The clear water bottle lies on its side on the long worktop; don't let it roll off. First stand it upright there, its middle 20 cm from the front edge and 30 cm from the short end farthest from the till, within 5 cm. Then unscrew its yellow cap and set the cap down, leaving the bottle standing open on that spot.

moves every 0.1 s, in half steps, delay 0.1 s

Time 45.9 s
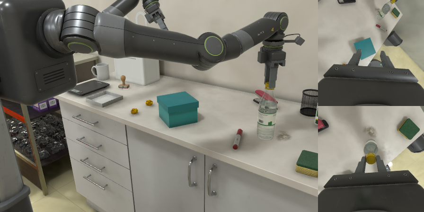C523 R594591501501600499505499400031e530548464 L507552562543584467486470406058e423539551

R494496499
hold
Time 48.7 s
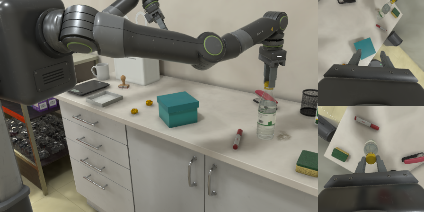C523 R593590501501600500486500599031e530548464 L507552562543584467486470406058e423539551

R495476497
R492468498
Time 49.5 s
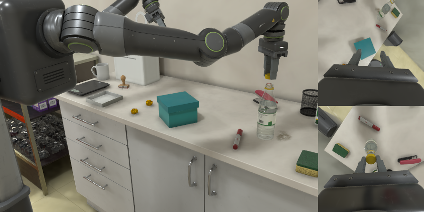C523 R593583501500600500482500598031e531545464 L507552562543584467486470406058e423539551

R484496468
R474496434
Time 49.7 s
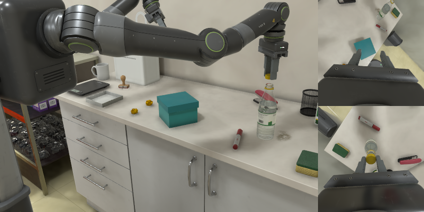C523 R593583500500600500482500598031e531545464 L507552562543584467486470406058e423539551

R468498409
R465504398
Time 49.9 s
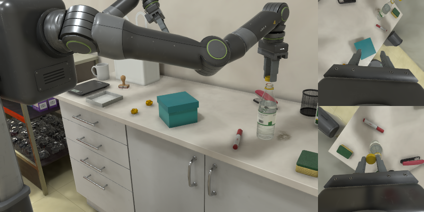C523 R590583492501600500482500598031e532549454 L507552562543584467486470406058e423539551

R466526404
R471552420
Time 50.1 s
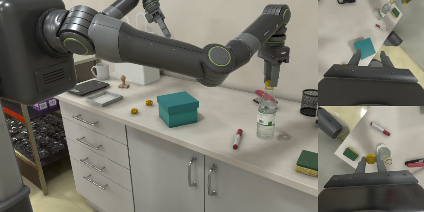C523 R587584481501600500482500598031e532552440 L507552561543584467486470406058e423539551

R479578448
R487596474
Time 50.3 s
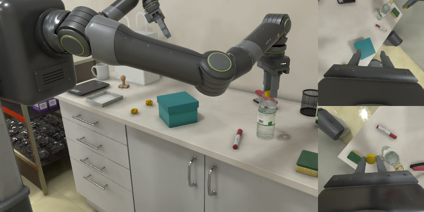C523 R585591473501600500482500598031e530554429 L507552561543584467486471406058e423539551

R492606490
R495606497
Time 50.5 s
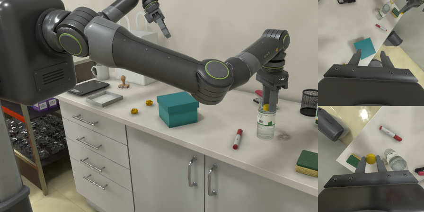C523 R584603471500600500482500598031e528558425 L507552562543584467486470406058e423539551

R497604498
R497604498
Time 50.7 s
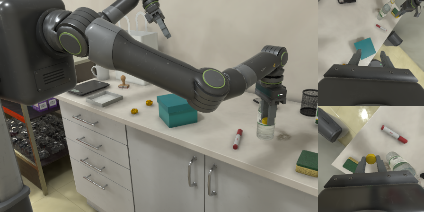C523 R584615471500600500482500598031e525564426 L507553562543584467486470406058e423539551

R497600498
R497590498
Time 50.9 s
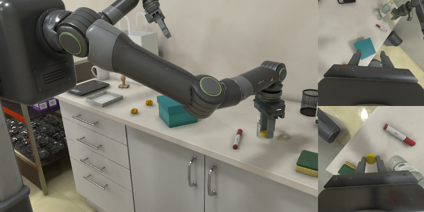C523 R584624471500600500482500598031e523569428 L507552562543584467486470406058e423539551

R496564500
R497538501
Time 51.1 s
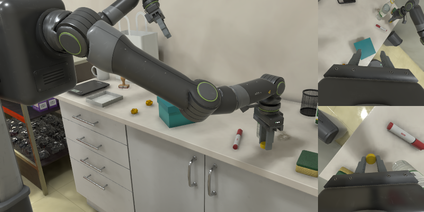C523 R584637471500600500482500598031e521573432 L507552562543584467486470406058e423539551

R498524499
R496516500500500500521
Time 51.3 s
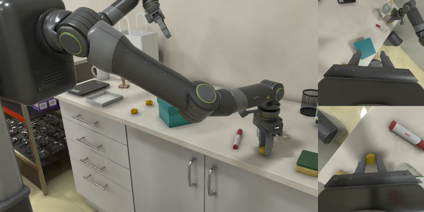C523 R584641471500600500482500598031e520575434 L507552562543584467486470406058e423539551

R494508499
hold
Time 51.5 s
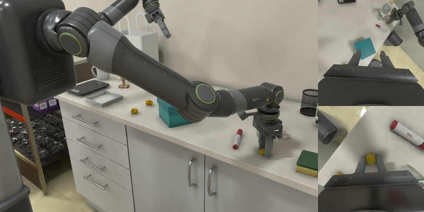C523 R584642471500600500482500598031e520575435 L507552562543584467486470406058e423539551

hold
hold
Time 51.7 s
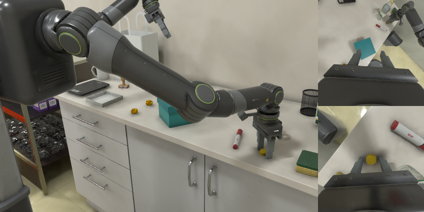C523 R584642471500600500482500598051e520575435 L507552562543584467486470406058e423539551

hold
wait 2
R497474501
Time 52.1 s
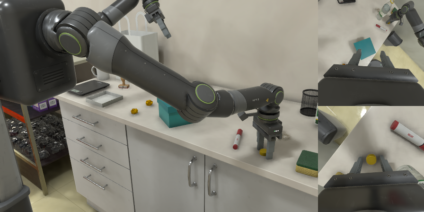C523 R584642471500600500482500598051e520575435 L507552562543584467486470406058e423539551

R497448501
R497426498
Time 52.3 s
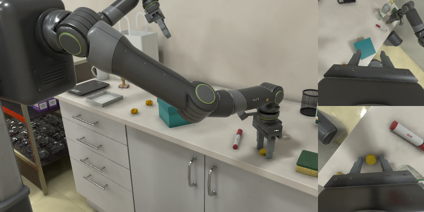C523 R584641471500600500482500598052e520575434 L507553562543584467486470406058e423539551

R495418497
R495430497
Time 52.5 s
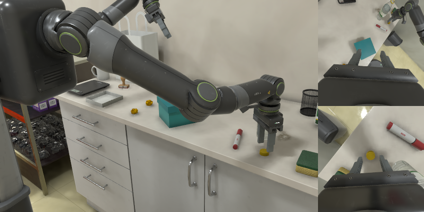C523 R584633472500600500482500598052e521573431 L507552562543584467486470406058e423539551

R495452497
R497474498
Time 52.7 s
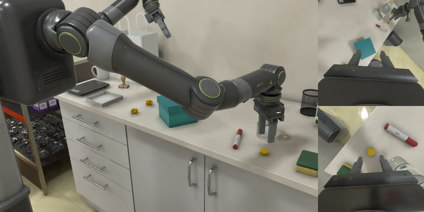C523 R584625471501600500482500598052e523570429 L507552562543584467486470406058e423539551

hold
hold
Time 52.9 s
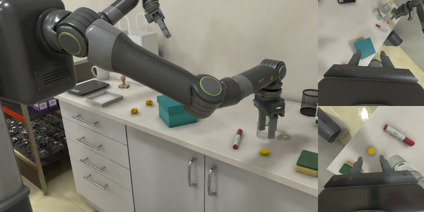C523 R584622471500600500482500598052e523568428 L507552562543584467486470406058e423539551

hold
hold
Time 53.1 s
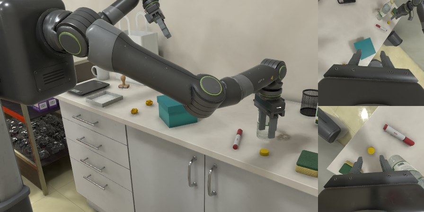C523 R584623471500600500482500598052e523568428 L507552562543584467486470406058e423539551

hold
R498498499
hold
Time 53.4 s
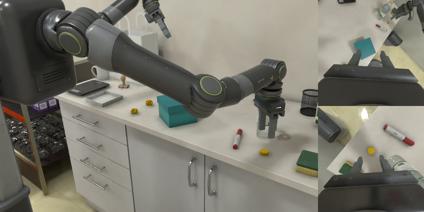C523 R584622471500600500482500598052e523568428 L507552562543584467486470406058e423539551

hold
hold
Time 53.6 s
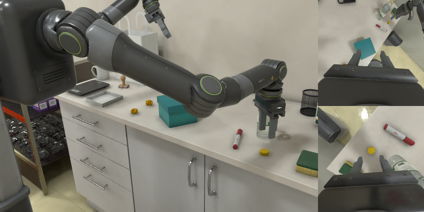C523 R584623471500600500482500598052e523568428 L507552562543584467486470406058e423539551

hold
hold
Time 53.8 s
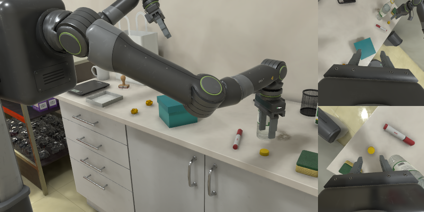C523 R584623471500600500482500598052e523568428 L507552562543584467486470406058e423539551

hold
hold
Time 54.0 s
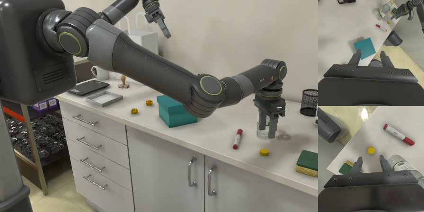C523 R584623471500600500482500598052e523568428 L507552562543584467486470406058e423539551

hold
hold
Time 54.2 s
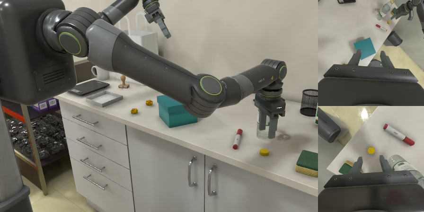C523 R584623471500600500482500598052e523568428 L507552562543584467486470406058e423539551

done
